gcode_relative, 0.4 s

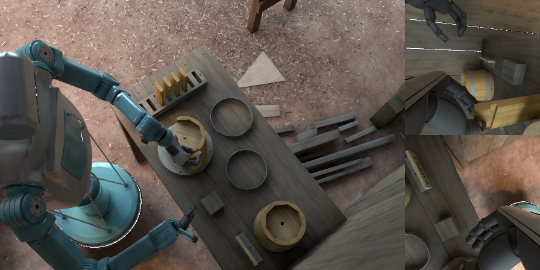R 505 -230 231, 55 72 -42, -26 -33 -91, 29, tips 15 24 124, 21 69 125, 4 69 125. L 529 -18 207, 65 17 -74, -33 94 -7, 10, tips 15 -34 124, 21 -60 126, 4 -60 126. Base. Camera 498 -487 1683, 4 35 -94, 100 -8 2

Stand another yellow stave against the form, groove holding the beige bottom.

T1 G91 G1 X0.0 Y0.0 Z0.0 A0.0 B0.0 C0.0 S29.6
T2 G91 G1 X-0.5 Y7.2 Z-15.8 A-0.1 B0.2 C1.3 S0.0
